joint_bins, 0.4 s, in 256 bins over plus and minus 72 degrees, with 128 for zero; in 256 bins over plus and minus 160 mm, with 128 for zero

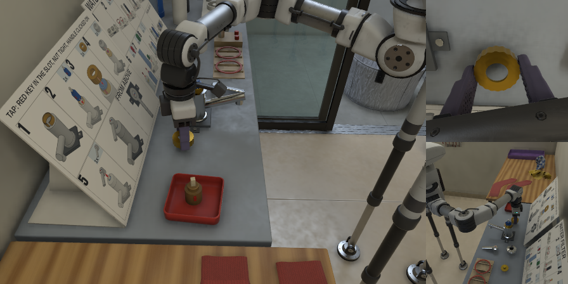R joints 16 98 -89 99 -82 90 -131, 674 289 37, 0 0 -100, -55 83 0, 49. Torso joints 547. Camera 383 856 575, 27 -70 -66, -93 -36 1

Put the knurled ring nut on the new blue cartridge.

136 138 142 127 139 140 112 86 128
